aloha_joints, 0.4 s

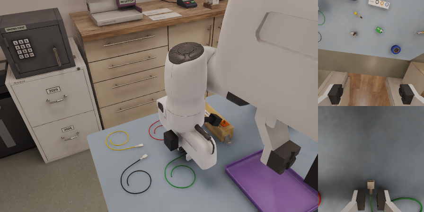R joints -15 20 5 157 -22 5 15, 429 -393 15, -2 0 -100, 7 100 0, 16. L joints 42 21 -3 87 1 72 39, 577 -66 354, 0 0 -100, 0 100 0, 80. Camera 698 -65 473, -42 -69 -59, -84 54 -5
[0.729, 0.367, -0.048, 1.514, 0.018, 1.261, 0.679, 1.00, -0.266, 0.354, 0.084, 2.732, -0.390, 0.080, 0.269, 0.20]

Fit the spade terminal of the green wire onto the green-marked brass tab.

[0.729, 0.367, -0.048, 1.513, 0.018, 1.261, 0.679, 1.00, -0.257, 0.362, 0.075, 2.730, -0.393, 0.073, 0.274, 0.20]
